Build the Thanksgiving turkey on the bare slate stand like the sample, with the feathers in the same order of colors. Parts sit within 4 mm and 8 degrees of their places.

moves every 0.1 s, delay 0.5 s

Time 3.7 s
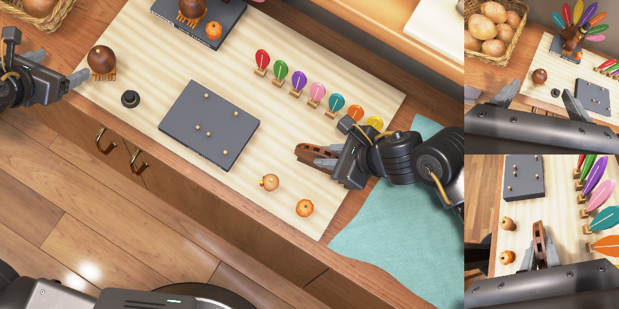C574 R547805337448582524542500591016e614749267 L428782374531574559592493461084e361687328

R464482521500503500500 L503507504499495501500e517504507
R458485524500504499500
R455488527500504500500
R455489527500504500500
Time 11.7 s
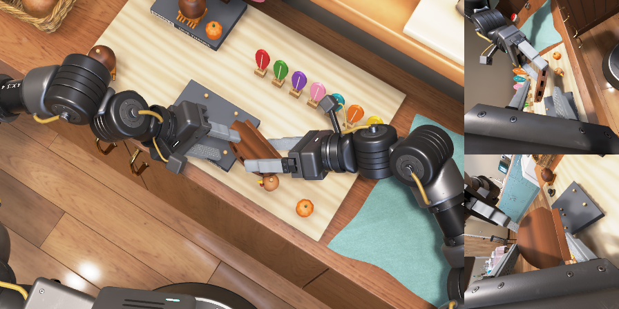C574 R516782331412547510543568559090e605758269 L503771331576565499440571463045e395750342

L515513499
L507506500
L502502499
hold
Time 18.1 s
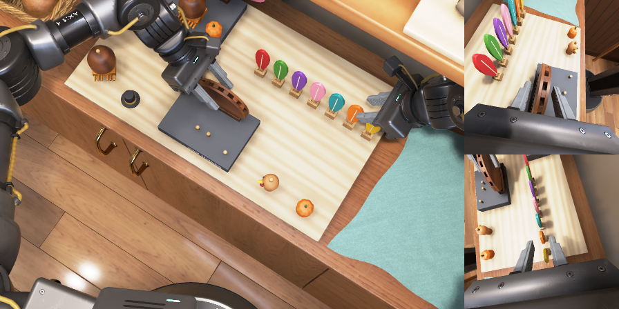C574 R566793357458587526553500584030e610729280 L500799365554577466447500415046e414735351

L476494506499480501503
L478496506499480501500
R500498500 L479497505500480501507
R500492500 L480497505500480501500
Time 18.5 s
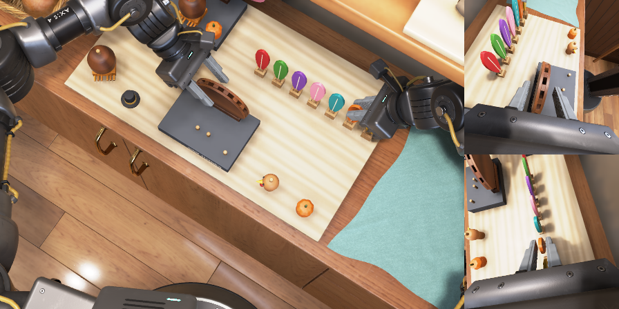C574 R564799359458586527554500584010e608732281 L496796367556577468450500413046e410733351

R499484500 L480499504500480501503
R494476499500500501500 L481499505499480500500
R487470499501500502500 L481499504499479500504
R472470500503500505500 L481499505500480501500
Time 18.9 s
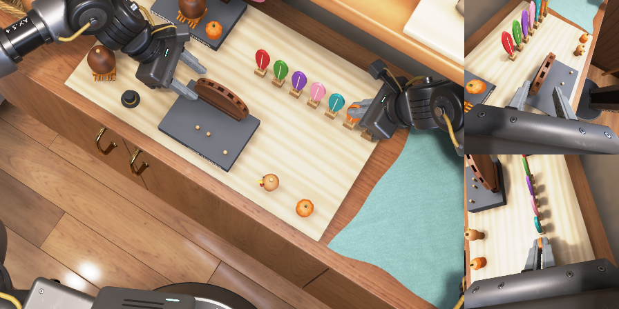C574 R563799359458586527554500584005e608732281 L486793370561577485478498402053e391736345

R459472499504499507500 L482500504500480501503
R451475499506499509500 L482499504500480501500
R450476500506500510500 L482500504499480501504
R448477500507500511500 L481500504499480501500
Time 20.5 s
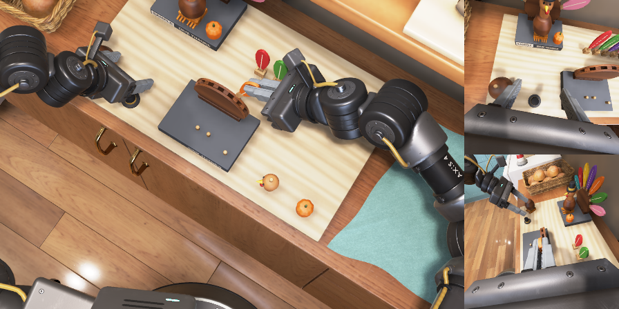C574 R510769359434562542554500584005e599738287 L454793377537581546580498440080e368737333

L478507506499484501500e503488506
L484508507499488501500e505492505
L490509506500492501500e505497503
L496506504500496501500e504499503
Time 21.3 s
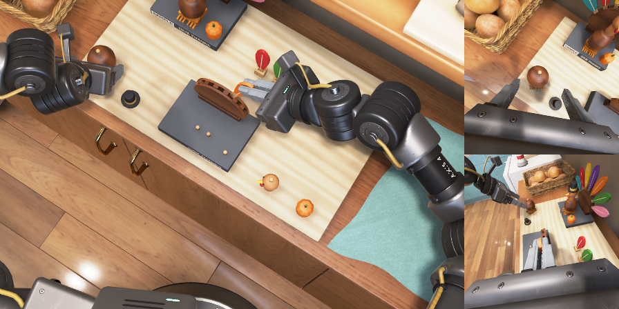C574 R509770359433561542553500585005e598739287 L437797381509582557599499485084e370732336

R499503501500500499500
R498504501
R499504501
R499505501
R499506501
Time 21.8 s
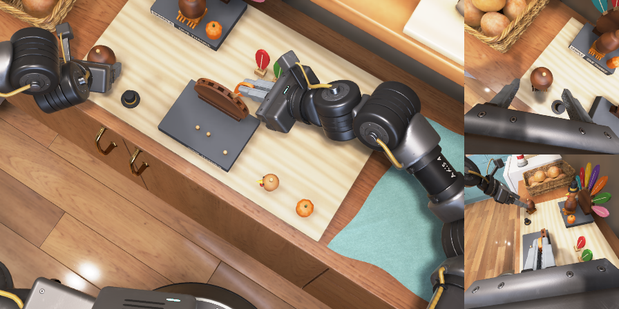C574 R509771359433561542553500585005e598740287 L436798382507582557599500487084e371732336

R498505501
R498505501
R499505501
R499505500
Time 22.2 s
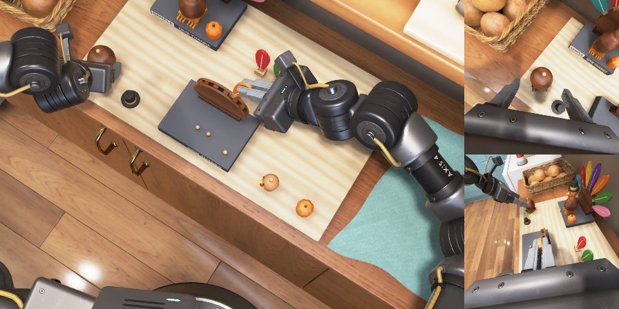C574 R509772359434562542553499585005e598740287 L436798382507582557599500487084e371732336

R499505500
R498505501
R498505501
R498505501
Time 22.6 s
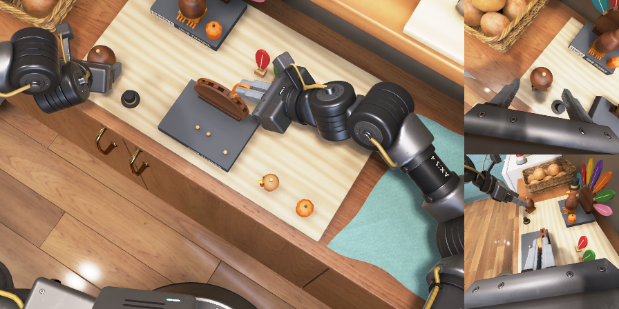C574 R508774360434562542553499585005e597741287 L436798382507582557599500487084e371732336

hold
hold
R500500500
hold
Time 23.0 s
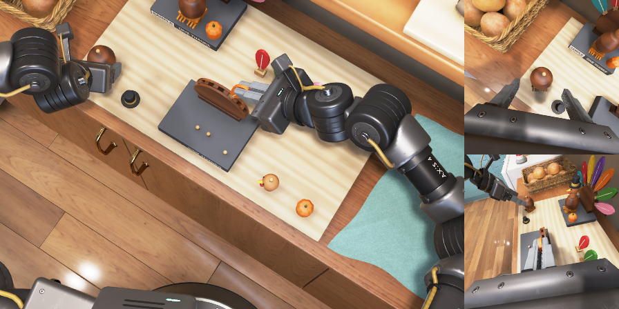C574 R507776360433561542553499585005e596743287 L436798381507582557599500487084e371732336

hold
R500500500500500500525 L501504503
L501510507
L502517511
R501499499 L502522515500499500500
R505495497 L502524516
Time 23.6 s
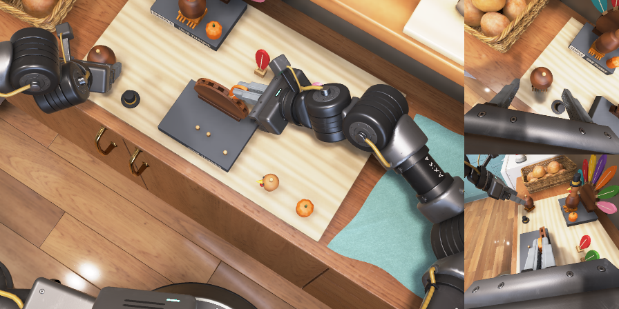C574 R507778360434562542553499585005e596743287 L436798381507582557599500487084e371732336

R511491494 L501522516
R522487491499500499500 L501517512
R531487492498500498500 L501512508501500500460
R539499502497499496500 L501506503501500500460
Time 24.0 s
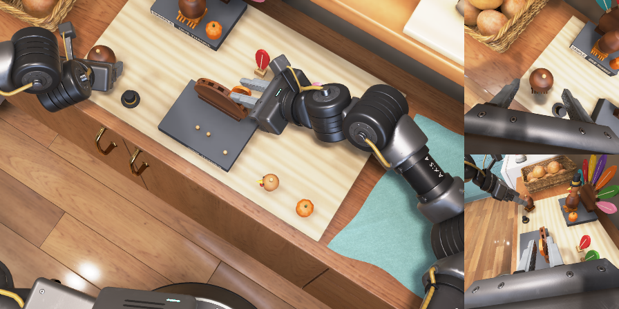C574 R507778360434562542553499585030e596743287 L437803385507582557599500487084e371735336

R543514514496499494500 L501502501500500500460
R544525522495500492500 L500500501
R541527525494500492500 L500500501500500499460
R536525522495500493500 L500500500500500499460
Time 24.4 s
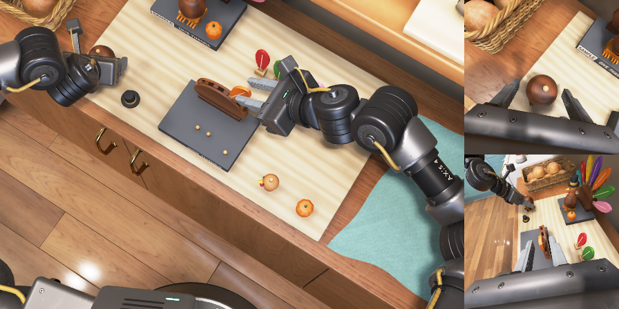C574 R513774358434563542554499584030e602739284 L437811391507582557599500488084e373739335

R532520519496500494500 L500498500500500500490
R525515513498500495500 L502492498500501500490
R517509509 L506484496500502500490
R509505504 L515477489500505500500
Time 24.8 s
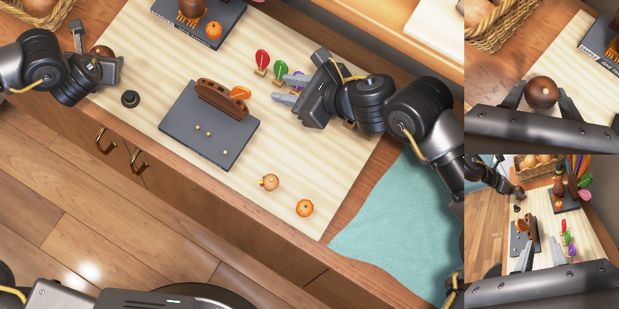C574 R528778362439569538553500585030e603736284 L437812391507582557599500488056e373740335

L526473482500508500500
L536474475500511500500
L543477470500514501500e524490517
L547482467500516501500e528486519
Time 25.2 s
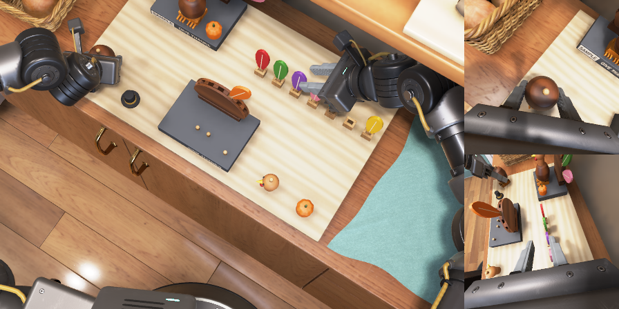C574 R542787371445576534553500585030e599731289 L438811391508582557599500487056e373738336

R500500500499500500500 L549485466500518500500e529480519
L549491465500518500500e531483518
L549494465500518500500e535491515
L549499465499517500500e538493514
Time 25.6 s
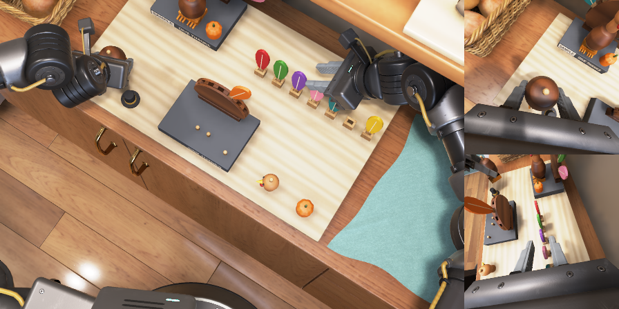C574 R543788371445576534553500585030e599731289 L449800383515582556597499475056e379735340

L547503466499515500500e540497512
L542508469500512500500e538504509
L535512473500509500500
L523514483500506500500
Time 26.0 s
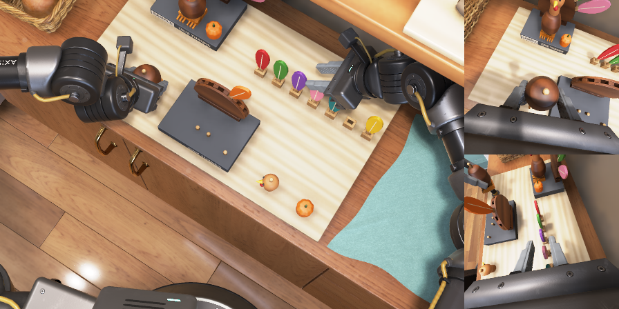C574 R543788372445577533553501585030e599731289 L466795371526582552589500455056e388730346

L511514491
L503509497500501499500
hold
hold
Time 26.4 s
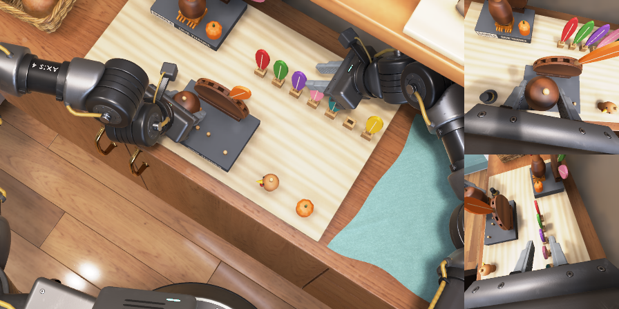C574 R543788372445577533553501585030e599731289 L485797358536582545578500437056e404729351

hold
hold
L499501500
L499503499
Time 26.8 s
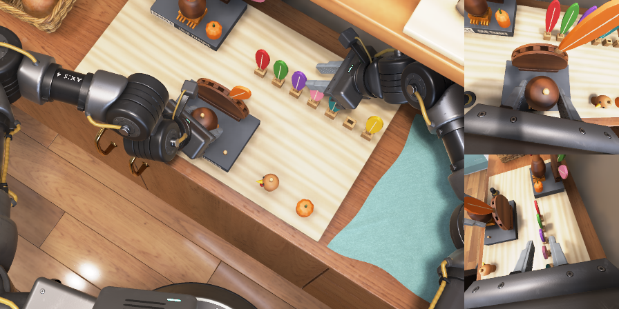C574 R543788372445577533553501585030e599731289 L492802353538582543574500433056e410734351

L499504499500500501500
L500504499
L500504500
L500505500
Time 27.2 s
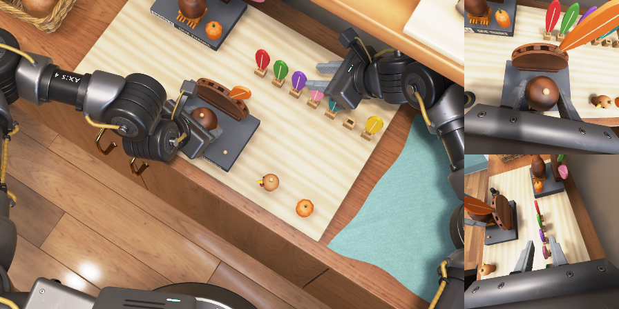C574 R543788372445577533553501585030e599731289 L492802353539582543574500433056e409734351

L499505500
L500504500
L500504500
L500505499
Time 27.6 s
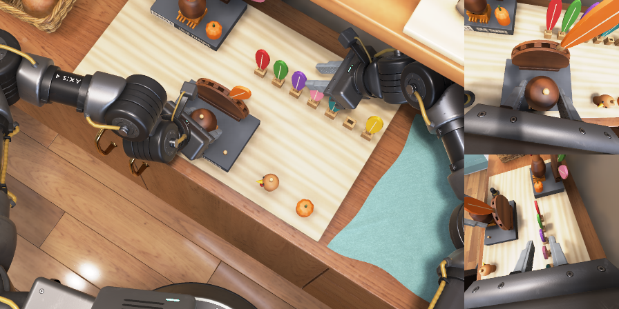C574 R543788372445577533553501585030e599731289 L492804353538582543574500433056e410735350

L500504499
hold
hold
R496506502 L500501500500500500528
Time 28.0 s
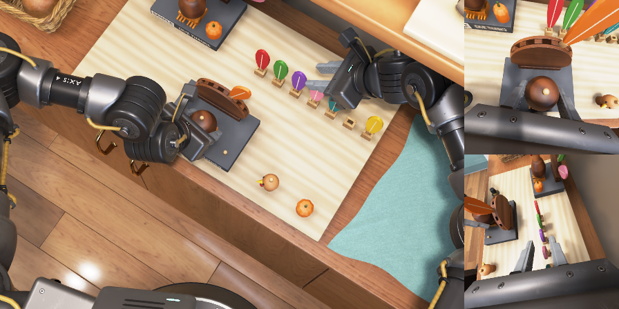C574 R543788372445577533553501585030e599731289 L491806353538582543574500433056e409737350

R491512504501501500500
R486519507
R485521510 L499498500
R486519509 L497493497
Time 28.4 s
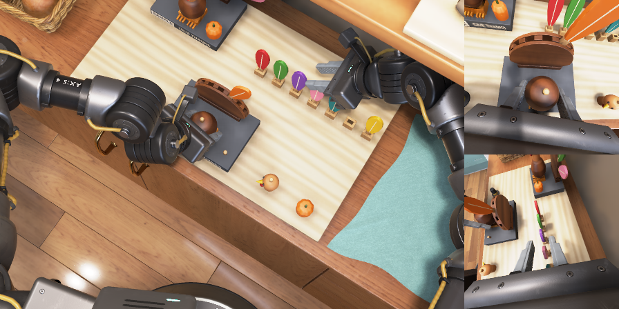C574 R543788372445577533553501585030e599731289 L491807353538582543574500433056e409738349

R490514506500500499470 L494487493
R494508503 L492479486500501500500e505478507
R498502501 L492473478500503500500e513462510
L501473468500505500500e534449512
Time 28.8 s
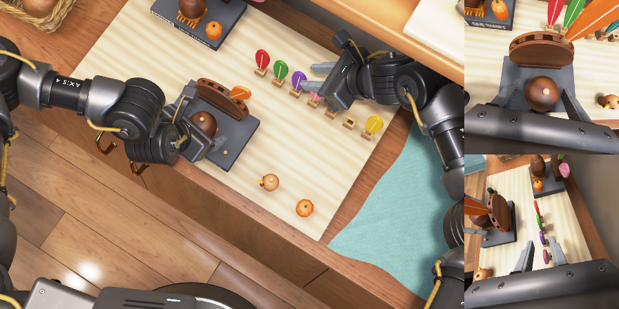C574 R539794374445576534553500585030e594734292 L491807353538582543574500433084e408738349

L513481460500507500487e557445509
L527492459500508500500e572455504
R501499500 L536503464500509501474e567480496
R500492500 L542512471500510501500e552505494
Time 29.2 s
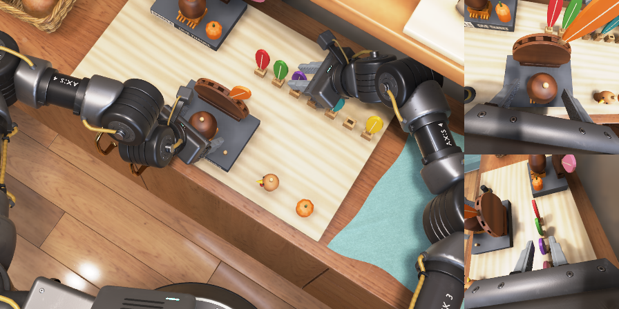C574 R536798376446577534553500585017e590736294 L489801349539582542574500432084e410729352

R499484499 L543517477500510500500e536520492
R494474498500500500500 L540517481499508500500
R487466497 L535512484499506499500
R475465494 L526508486500504499500
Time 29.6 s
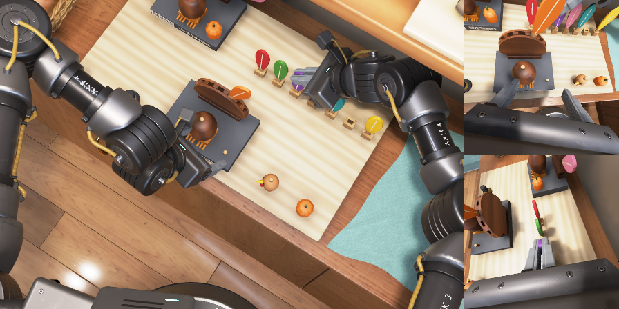C574 R536798376446577534553500585005e590735293 L496795334543581539566500425084e435713354

R463466491 L517505490
R456468490 L508501494500501500500
R454469489 L502500498
R454470489
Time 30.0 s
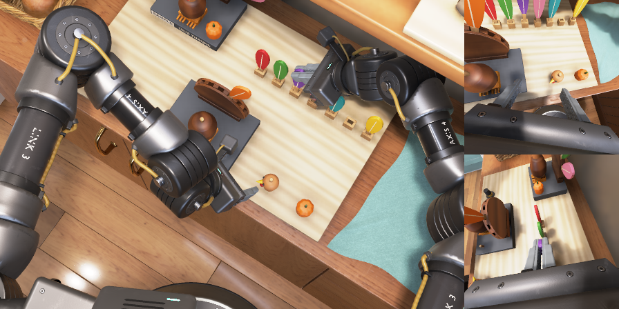C574 R534791376446577535553499585005e592732294 L512801325547582533557500418063e448721350

R453472489
R457478489
R463484491
R476496494
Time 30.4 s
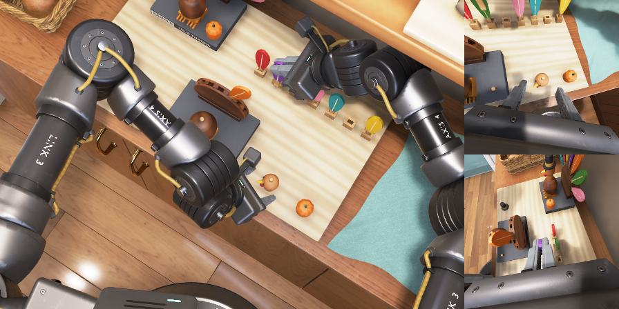C574 R520778372446577535553499585005e589727297 L519803322548582531554500416058e453723349

R487505497
R496507499
hold
hold
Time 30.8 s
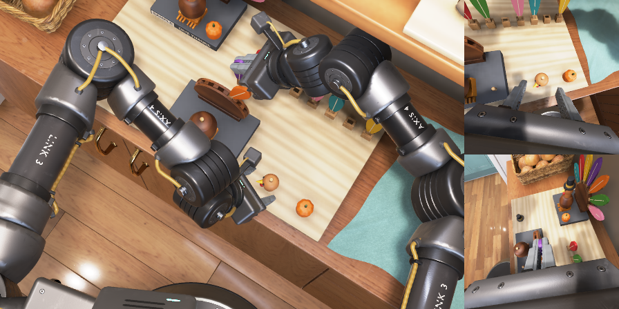C574 R502767368446577535553499585005e580723301 L519803322548582531554500416058e453723349

hold
R500500500
R500502500
R500503501
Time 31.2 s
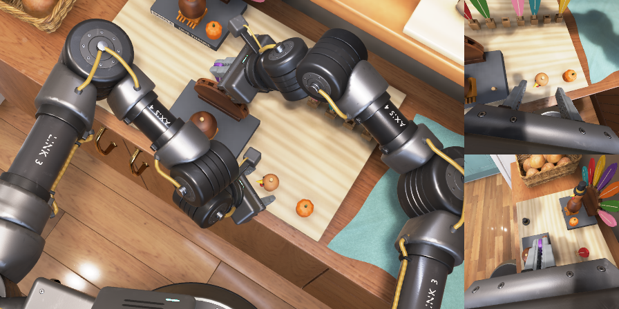C574 R497768366446577534553500585005e579724302 L519803322548582531554500416058e453723349

R500505501
R500505500 L500500500
R500505499
R500505500
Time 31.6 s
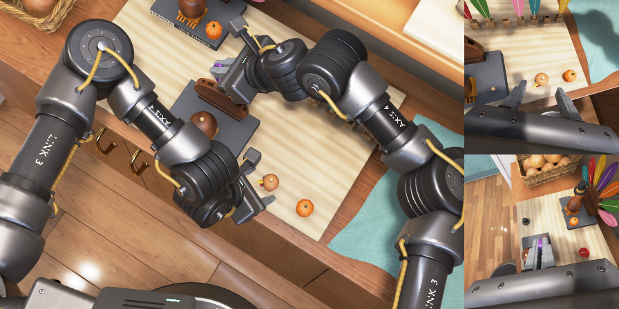C574 R497768366446577534553500585005e579724302 L519803322548582531554500416058e453723349

R500505500
R500505500
R500505499
R500506500
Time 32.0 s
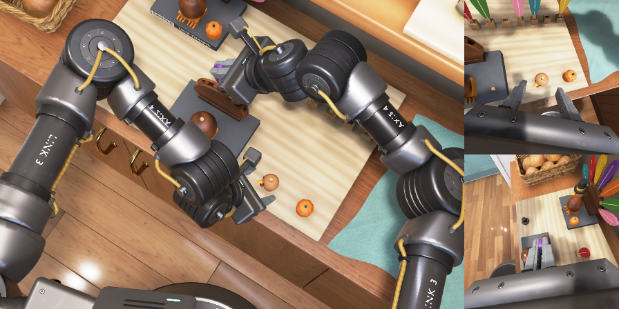C574 R497770367446577534553500585005e578725301 L519803322548582531554500416058e453723349

R500505500
R500505500
R500505499
R500505500
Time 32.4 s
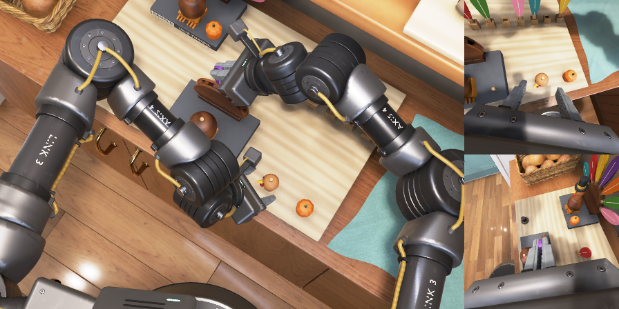C574 R497772367446577534553500585005e578726301 L519803322548582531554500416058e453723349

R500503500
hold
hold
R499500500500500500525 L504506503
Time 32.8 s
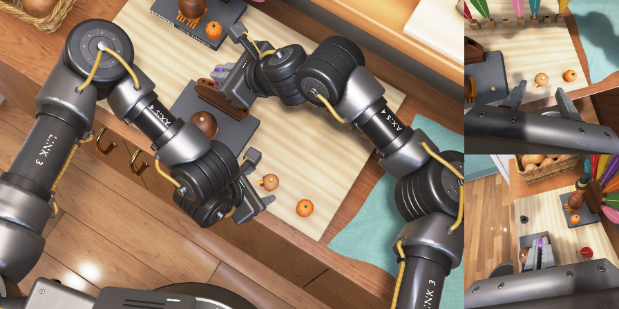C574 R497774367446577534553500585005e578728301 L519803322548582531554500416058e453723349

L508512505
L512519508
R501499500 L514523509
R505493497 L513521508
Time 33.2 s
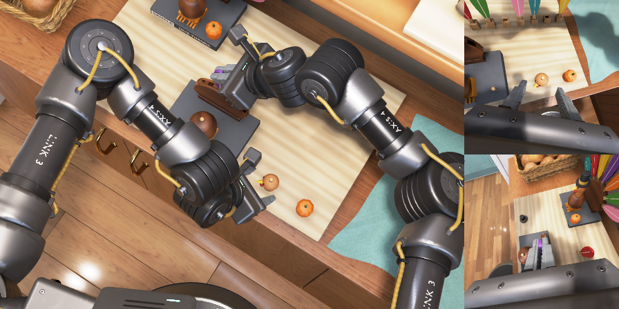C574 R497775367446577535553499585005e578729301 L519803322548582531554500416058e453723349

R510486495 L509515505500501500460
R519478498499500499500 L505508502500501499460
R526477505497500497500 L502503501500500499460
R533489518496500494500 L500500500500500500460
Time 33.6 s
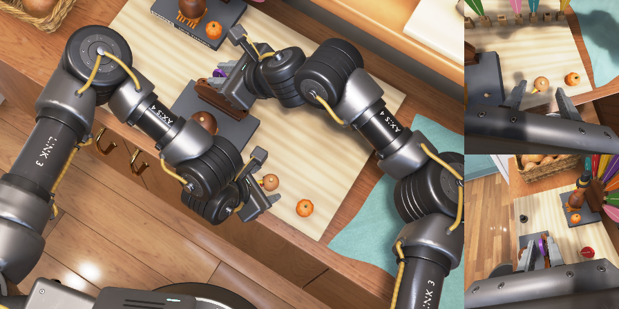C574 R497776367446577535553500585029e578729301 L522809324548582531554500416058e451727348

R537507528495500492500 L499499500500500500460
R542525527494500490500
R543534519493500490500 L500499500
R540536509494500491500 L499493500500498500500
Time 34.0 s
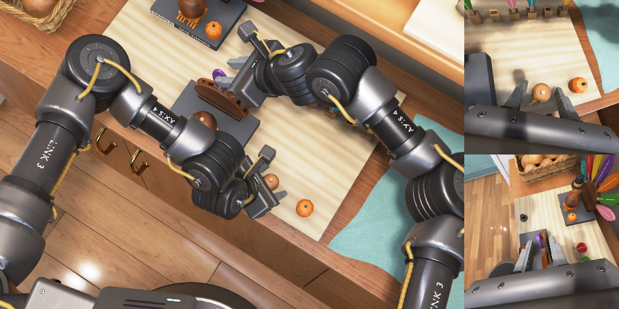C574 R502769366446577534553500585030e582726300 L526814326549582531554500416047e449734348

R536532505496500492500 L498485502500496500500
R527524503498500495500 L493479506500492500500
R518515503499500497500 L487477511500488500500e511475501
R509507503 L482477515500484500500e516466500
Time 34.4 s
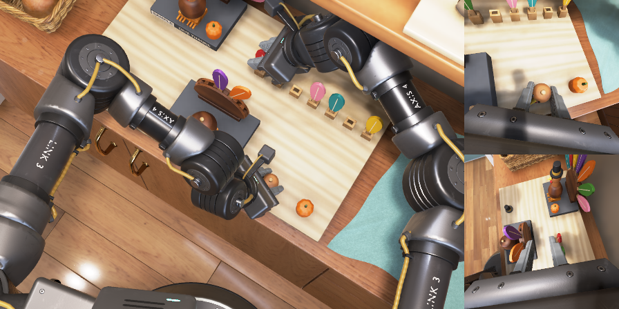C574 R520776376457586526553501585030e576716303 L525814326549582531554500416031e449734348

R503502501 L480478517500482501500e522457497
L480480517500481501500e524455495
R500499499 L481483516500481501500e523458492
L480484516500480501500e521461490
